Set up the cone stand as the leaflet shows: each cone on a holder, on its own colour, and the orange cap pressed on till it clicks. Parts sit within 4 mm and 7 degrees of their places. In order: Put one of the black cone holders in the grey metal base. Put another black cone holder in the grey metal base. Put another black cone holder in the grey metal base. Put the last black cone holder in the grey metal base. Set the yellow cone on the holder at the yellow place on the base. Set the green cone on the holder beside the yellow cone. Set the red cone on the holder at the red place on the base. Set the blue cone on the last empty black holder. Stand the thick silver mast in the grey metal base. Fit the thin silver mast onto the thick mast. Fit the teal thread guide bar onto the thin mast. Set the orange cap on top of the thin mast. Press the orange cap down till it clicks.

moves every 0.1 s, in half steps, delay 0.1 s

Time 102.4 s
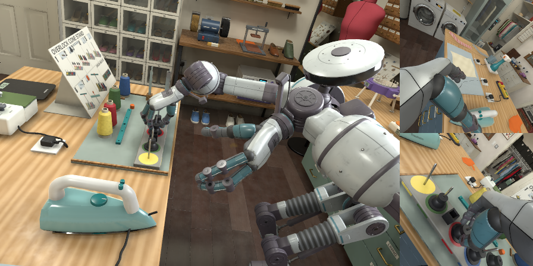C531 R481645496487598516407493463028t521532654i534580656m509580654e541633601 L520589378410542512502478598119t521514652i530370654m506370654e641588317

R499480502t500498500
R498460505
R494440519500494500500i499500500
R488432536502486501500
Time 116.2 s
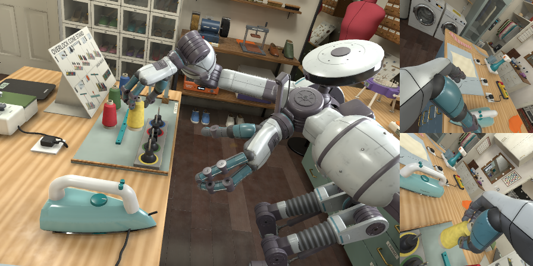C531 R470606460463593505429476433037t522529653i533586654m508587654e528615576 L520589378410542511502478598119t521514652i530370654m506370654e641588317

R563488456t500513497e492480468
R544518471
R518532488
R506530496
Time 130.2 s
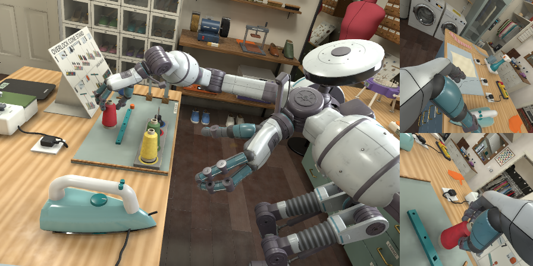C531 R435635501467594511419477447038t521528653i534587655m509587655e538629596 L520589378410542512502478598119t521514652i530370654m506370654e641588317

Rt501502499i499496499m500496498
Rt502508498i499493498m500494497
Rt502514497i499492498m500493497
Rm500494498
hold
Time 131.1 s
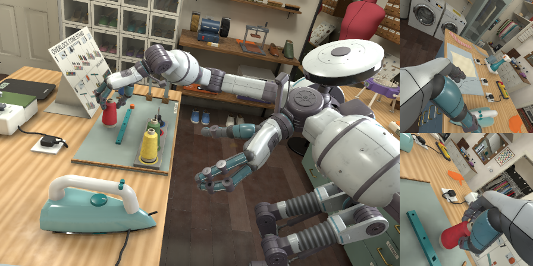C531 R436632501467594511418477447037t521528653i534586655m509585654e538628595 L519590378410542512502478598119t521514652i530370654m506370654e641588317

R555426494
R575432494e505466518
R587446493e508470521
R591452492e510474522
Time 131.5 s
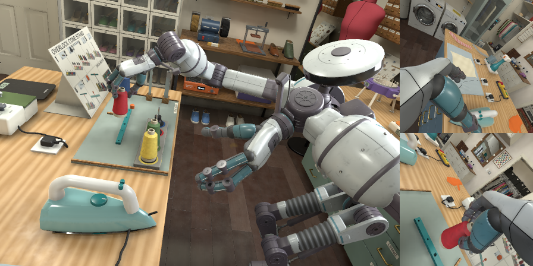C531 R448618499466594511419477447037t521528653i534586655m509585654e538622598 L520589378410542512502478598119t521514652i530370654m506370654e641589317

R592454491e508476517
R592454491e504474511
R592454491e503472508
R589456492e502470505
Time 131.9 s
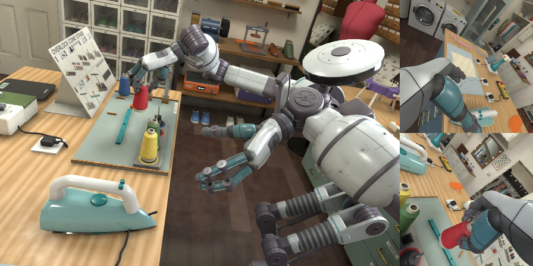C531 R468608497466593511419477447037t521528653i534586655m509585654e540617601 L520590378410542512502478598119t521514652i530370654m506370654e641589317

R573472493
R551504494500500496500
R528528497
R509532500
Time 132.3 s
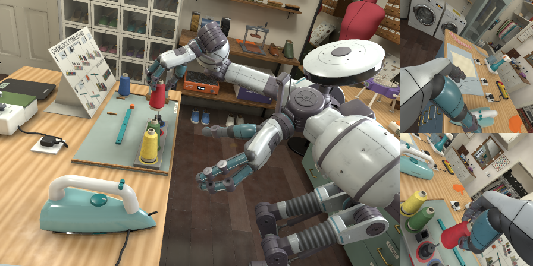C531 R481605496467594510418477447037t521528653i534586655m509585654e541614603 L520589378410542512502478598119t521514652i530370654m506370654e641589317

R500522500
hold
hold
hold
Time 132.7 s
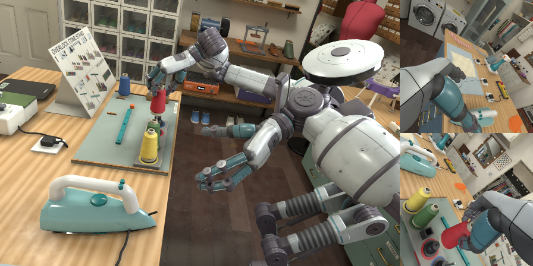C531 R482609496468594510418478447037t521528653i534586655m509585654e541616604 L520589378410542512502478598119t521514652i530370654m506370654e641589317

hold
R500514500501500498500
R497532501500500496500
R497552501
R499562502e511530514
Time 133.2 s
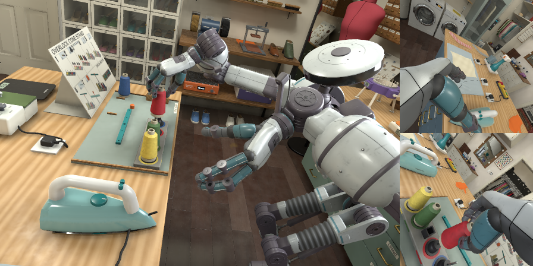C531 R482612496469595511418479447037t521528653i534586655m509585654e541618604 L520589378410542512502478598119t521514652i530370654m506370654e641589317

R500566500
R500562500
R500550500
R502534501t501510498i499495499m500496499
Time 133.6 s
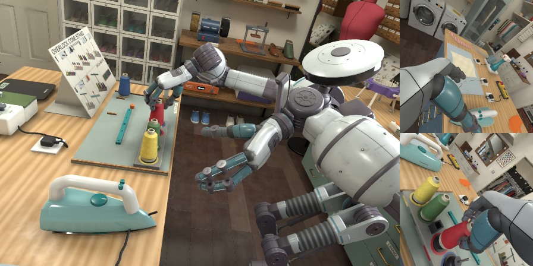C531 R481625496470595510418480447037t521528653i534586655m509585654e544625607 L520589378410542512502478598119t521514652i530370654m506370654e641589317

R503518499t500503500i500498500m500499500
R500508500t500499500i500501500m500501500
hold
Ri500501500m500501500
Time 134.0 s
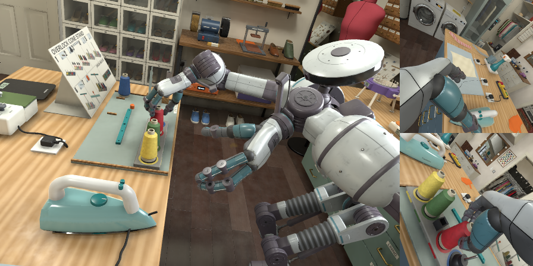C531 R482630496470595510418480447039t521527653i534587655m509586654e545628607 L520589378410542512502478598119t521514652i530370654m506370654e641589317

Rt500499500i500501500m500501500
Rt500497500i500503500m500503500
Rt500493500i500508500m500508500
Rt501491500i500510500m500510500
R500494500t501494500m500508500
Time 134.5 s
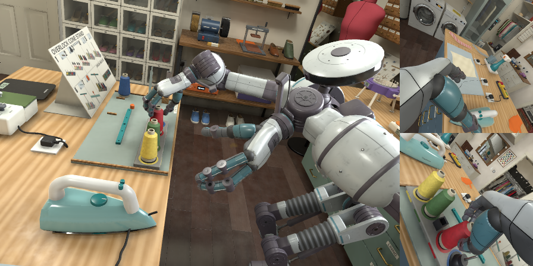C531 R481630496470595510418480447050t521522653i534593655m509592654e545628607 L520589378410542512502478598119t521514652i530370654m506370654e641589317

R500476500
R495454506
R485436524e499460506
R473436545
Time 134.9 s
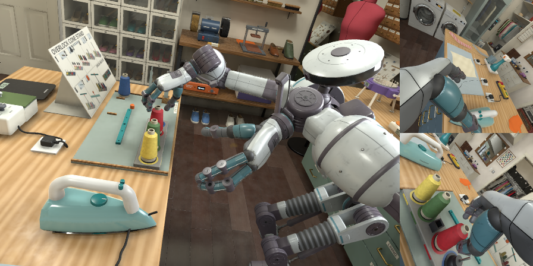C531 R481624497470595510418480447060t522518653i534598655m509598654e544626607 L520589378410542511502478598119t521514652i530370654m506370654e641588317

R458454569
R449482585
R442498590
R443506588501500503500e537504545
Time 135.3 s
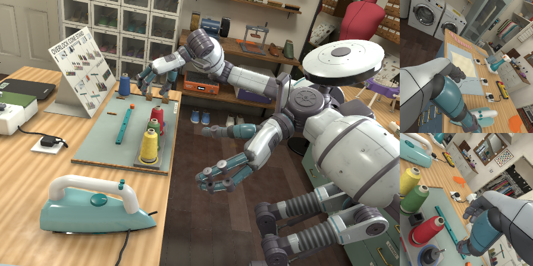C531 R472616512470595510418480447060t522518653i534598655m509598654e548621613 L520589378410542512502478598119t521514652i530370654m506370654e641589317

R445508589e538504543
R445506589e535504540
R445508589e531506534
R445508589e525504527
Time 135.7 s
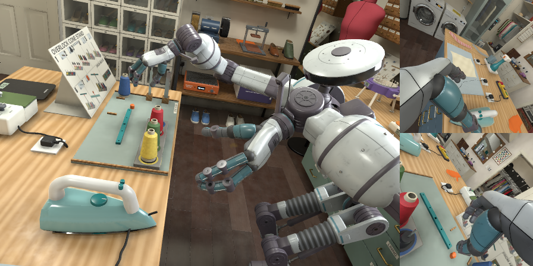C531 R460617531469594511418479446060t522518653i534598655m509598654e555622622 L520590378410542512502478598119t521514652i530370654m506370654e641589317

R445508589e524504524
R443508588499502502500e521504521
R445506589e517502516
R446506587501500503500e517502516
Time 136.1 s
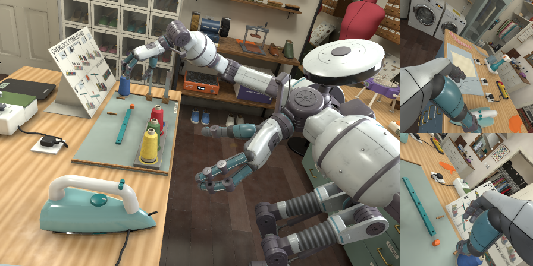C531 R448619550469594511418479447060t522518653i534598655m509598654e561623627 L520589378410542512502478598119t521514652i530370654m506370654e641589317

R446508586
R449506580
R456504570
R465504554
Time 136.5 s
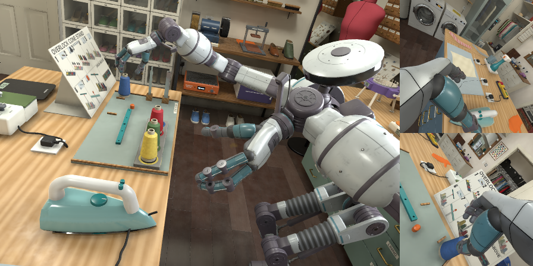C531 R438620568468594511418479447060t522518653i534598655m509598654e563623629 L520589378410542512502478598119t521514652i530370654m506370654e641589317

R477504538
R488502523
hold
R499500502
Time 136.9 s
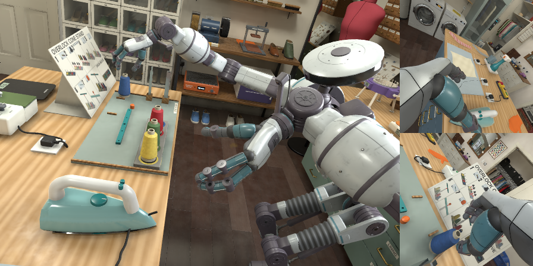C531 R433621575468594511418478447060t522518653i534598655m509598654e562624629 L520589378410542512502478598119t521514652i530370654m506370654e641589317

hold
R500500500499500502500
hold
hold
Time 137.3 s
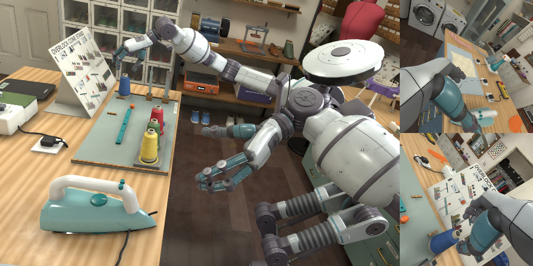C531 R433621575467594511418478447060t522518653i534598655m509598654e562624629 L520589378410542512502478598119t521514652i530370654m506370654e641589317

R498514499
R498530499
R500544500
R500544500t500504500i499498500m500498500e510514507
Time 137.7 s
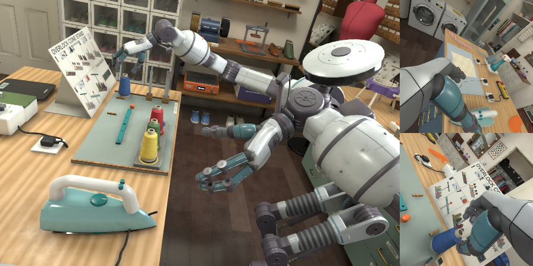C531 R433625575467594511418478447060t522518653i534598655m509598654e563625629 L520589378410542512502478598119t521514652i530370654m506370654e641589317

R500544500t500508500i499494500m500495500e510514507
R500540500t500511500i500491500m500492500e510512507
R500532500t500511500i500490500m500490500
R500522500t500510500i500489500m500489500
